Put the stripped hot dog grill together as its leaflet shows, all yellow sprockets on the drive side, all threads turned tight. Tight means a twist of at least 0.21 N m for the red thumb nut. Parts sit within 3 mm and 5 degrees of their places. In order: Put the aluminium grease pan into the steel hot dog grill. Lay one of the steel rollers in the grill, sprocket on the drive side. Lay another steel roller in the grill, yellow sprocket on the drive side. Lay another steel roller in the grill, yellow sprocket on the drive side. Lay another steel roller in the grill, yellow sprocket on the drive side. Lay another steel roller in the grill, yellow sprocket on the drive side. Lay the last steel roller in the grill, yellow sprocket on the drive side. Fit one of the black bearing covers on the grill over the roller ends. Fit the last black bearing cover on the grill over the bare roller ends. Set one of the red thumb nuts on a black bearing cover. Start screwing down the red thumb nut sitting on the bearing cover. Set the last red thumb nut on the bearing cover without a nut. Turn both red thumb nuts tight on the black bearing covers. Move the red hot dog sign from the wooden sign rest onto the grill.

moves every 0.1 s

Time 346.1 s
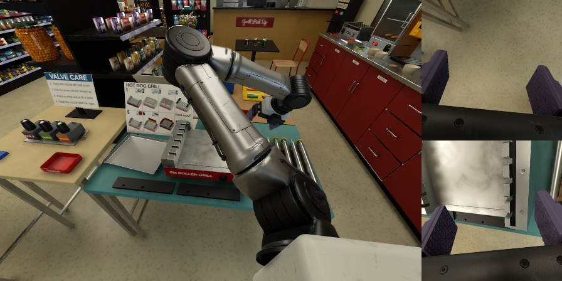C543 R548597378467586538594535501094e487531348 L416596243517584551572524435094e436596153 E416543

hold
R500499500 L500499500
R500496500e500496500 L500496500e500496500
R500491500e500491500 L500491500e500491500
R500487500e500486500 L500487500e500487500
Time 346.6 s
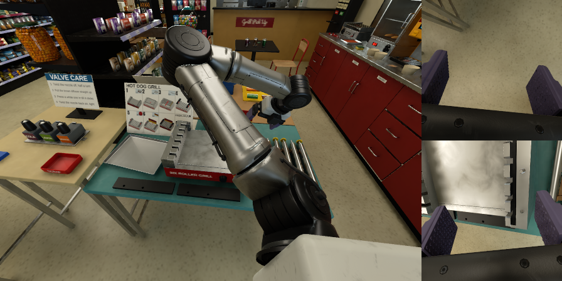C543 R548597378467586538594535501094e487531348 L416595243517584551572524435094e436595153 E416543

R500484500e500483500 L500484500e500484500
R500480500e500481500 L500480500e500480500
R500476500e499479499 L500476500e499477501
R500474500e499478498 L500474500e499476501
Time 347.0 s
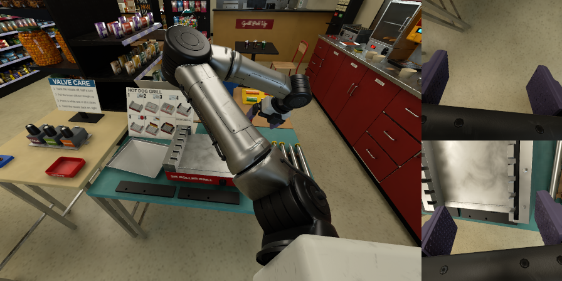C543 R548596378467586538594535501094e487531348 L416595243517584551572524435094e436595153 E416543

R500477500e500479499 L500477500e500478501
R500480500e500480500 L500480500e500480500
R500481500e500480500 L500481500e500480500
R500481500e500480500 L500481500e500481500
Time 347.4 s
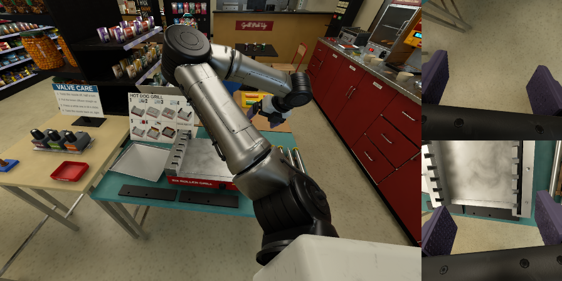C543 R548595378467586538594535501094e487530348 L417594243518584551572524435094e436594153 E416543

R500480500e500480500 L500480500e500480500
R500481500e500480500 L500480500e500480500
R500481500e500480500 L500480500e500480500
R500481500e500481500 L500481500e500481500
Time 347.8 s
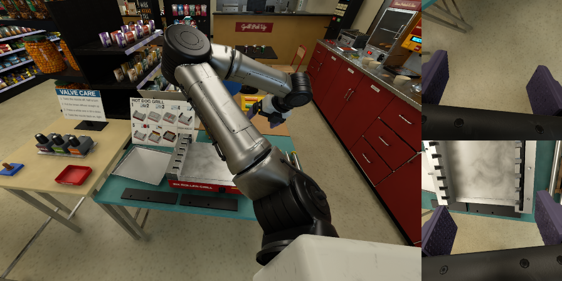C543 R548595378467586538594535501094e487530348 L416594243517584551572524435094e436594153 E416543

R500481500e499481500 L500481500e500481500
R500480500e500481500 L500481500e500481500
R500480500e500480500 L500480500e500481500
R500480500e500480500 L500480500e500481500
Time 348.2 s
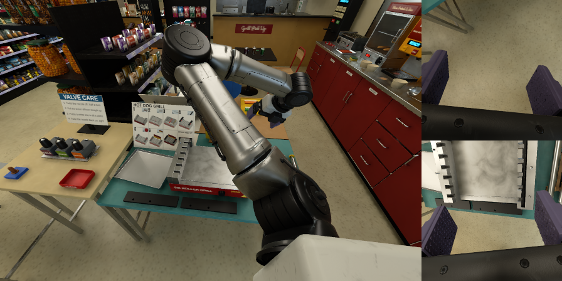C543 R548595377467586538594535501094e487530348 L416594243517584551572524435094e436594153 E416543

R500481500e500480500 L500481500e500480500
R500481500e500481500 L500481500e500480500
R500481500e500481500 L500480500e500481500
R500481500e500481500 L500481500e500481500
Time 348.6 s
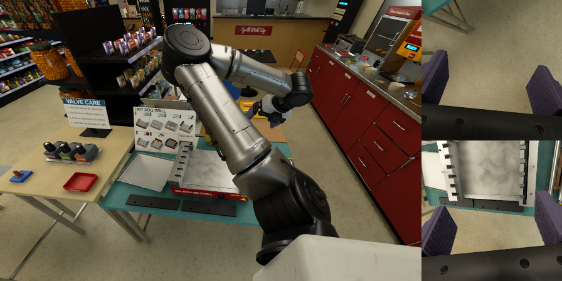C543 R548595377467586538594535501094e487530348 L416593243517584551572524435094e436594153 E416543

R500481501e500481500 L500481500e500481500
R500481500e500481500 L500481500e500481500
R500481500e500481500 L500481500e500481500
R500482500e500481501 L500482500e500482500
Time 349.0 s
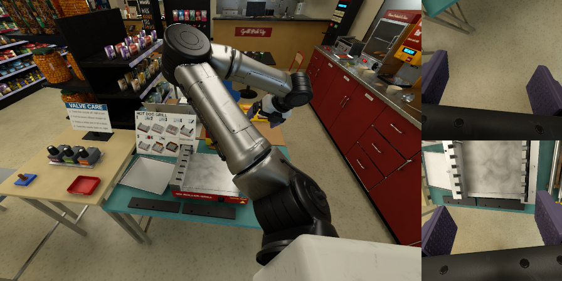C543 R548595378467586538594535501094e487529348 L416593243517584551572524435094e436593153 E416543

R500481500e500481501 L500482500e500481500
R500479500e500480500 L500479500e500479500
R500480500e500480500 L500480500e500479500
R499480500e500479500 L500480500e500480500
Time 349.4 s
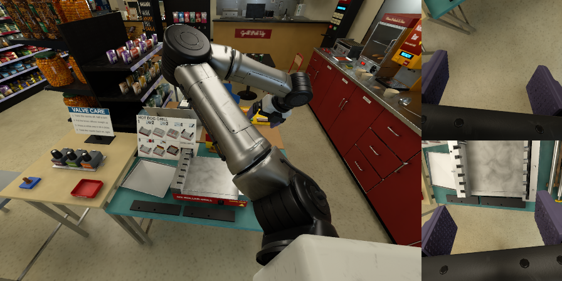C543 R548595378467586538594535501094e487529348 L416594243517584551572524435094e436593153 E416543

R500480500e500479500 L500480500e500480500
R500480500e500480500 L500479500e500480500
R500480500e500480500 L500480500e500480500
R500481500e500480501 L500481500e500481500
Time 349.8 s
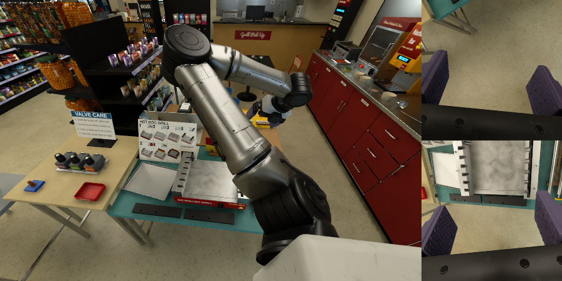C543 R548595378467586538594535501094e486530348 L416594243517584551572524435094e436595153 E416543

R500484500e501480502 L500485500e501482499
R500489500e501485502 L500489500e501487499
R500493500e501491501 L500493500e500492499
hold
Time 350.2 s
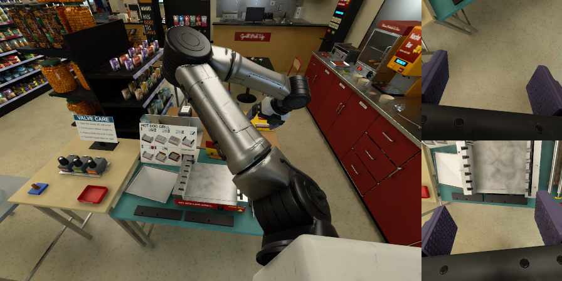C543 R548597378467586538594535501094e487531348 L416596243518584551572524435094e436596153 E416543

hold
hold
B500498497
B500494490
B500487479
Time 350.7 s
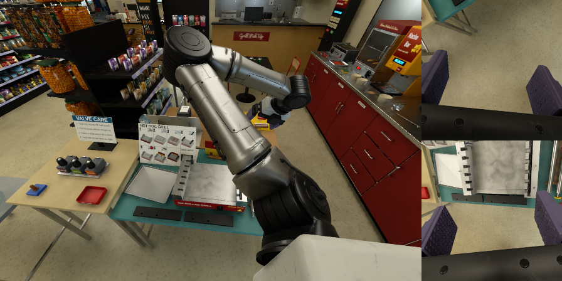C543 R548597377467586538594535501094e487531349 L416596242517584551572524435094e436596153 E416543

B500480468
B501473458
B502468450
L500500501 B503462442
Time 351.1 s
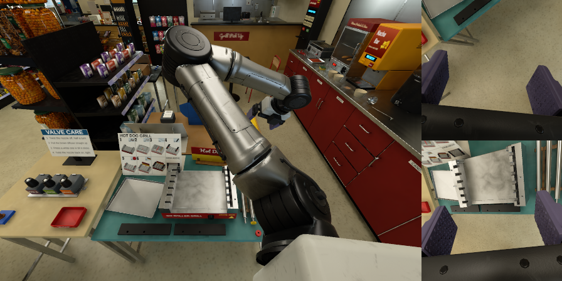C543 R548597378467586538594535501094e489531351 L416596243518584551572524435094e435596157 E416543

B505457434
B509453428
B512450423
B515447420
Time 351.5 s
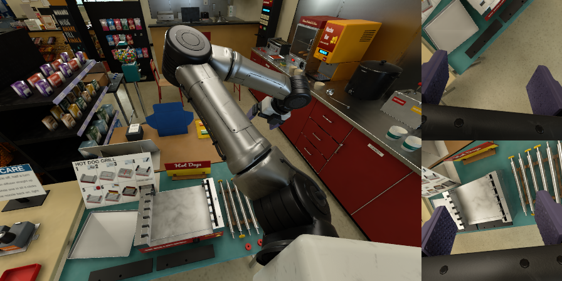C543 R548597378467586538594535501094e487531349 L416596243518584551572524435094e436596153 E416543

B518447419
B522448418
B524450419
B526453421
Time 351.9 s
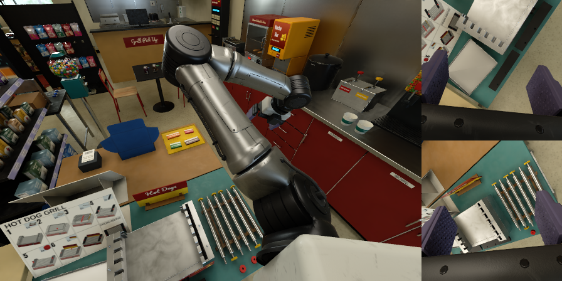C543 R548597378467586538594535501094e487531348 L416596243518584551572524435094e436596153 E416543

B528458425
B528463430
B527467436
B525472443
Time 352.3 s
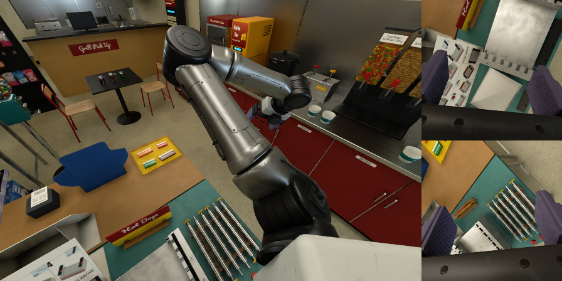C543 R548597378467586538594535501094e487531348 L416596243518584551572524435094e436596153 E416543

B522478452
B518484461
B514489470
B509493481
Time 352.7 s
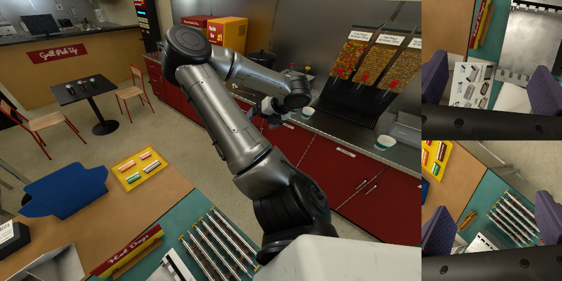C543 R548597378467586538594535501094e488531349 L416596243518584551572524435094e435596154 E416543

B504496492
hold
hold
hold
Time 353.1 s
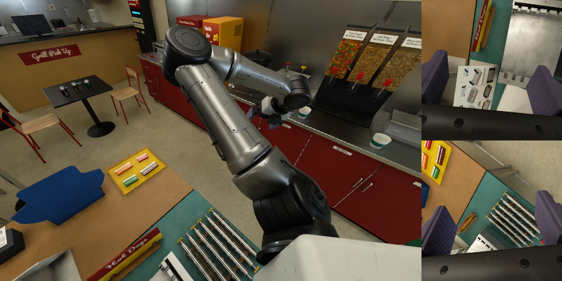C543 R548597378467586538594535501094e487531348 L416596243517584551572524435094e436596153 E416543

hold
E501500
E514505
E539515
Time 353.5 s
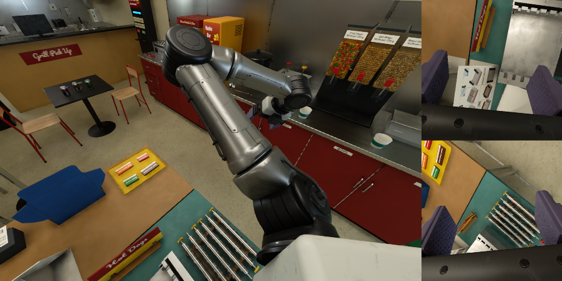C544 R550597377467586538594535500094e488531349 L417596244518584551572524435094e435596153 E417543

E573528
E606541
E631551
E646556
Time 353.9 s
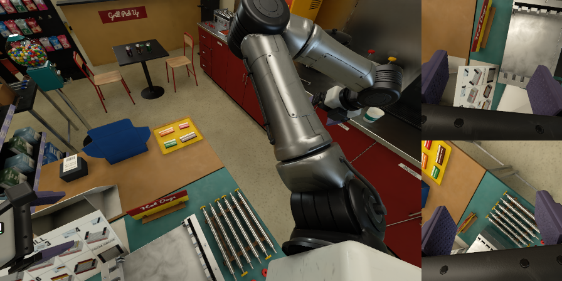C552 R602594351484586548587535466094e534528347 L428593276536584541542524413094e412592185 E439552

E649557
E639553
E616545
E584532
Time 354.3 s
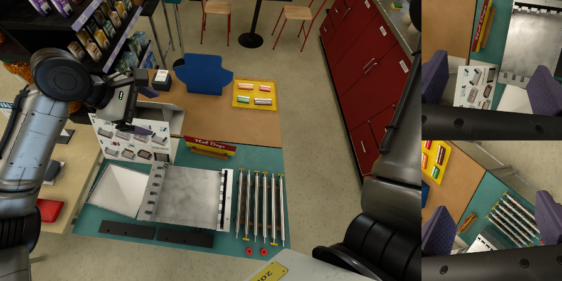C564 R650590285511586549557535426094e590524317 L463589311552584516491524403094e402589242 E470564

E549519
hold
hold
hold
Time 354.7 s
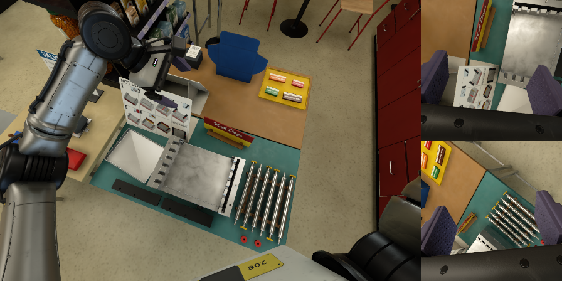C569 R658588252522586545538535415094e607522297 L482587319554584504469524408094e407587266 E483569

hold
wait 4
R500500499499500500500
R501499498498499499500
R501498497497499498500
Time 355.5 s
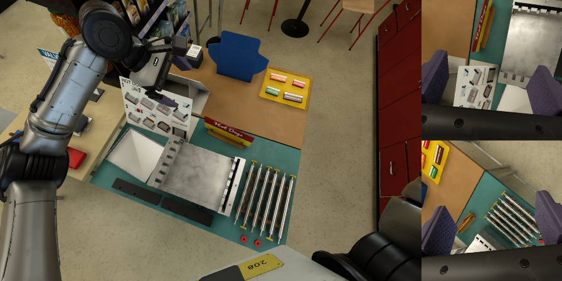C569 R658588251522587544539534414094e607523297 L482587320554584504469524408094e407587266 E483569

R501498497497499498500e498507506
R501498496496499498500
R501497495495498498500
R502496494494498497500e498510507
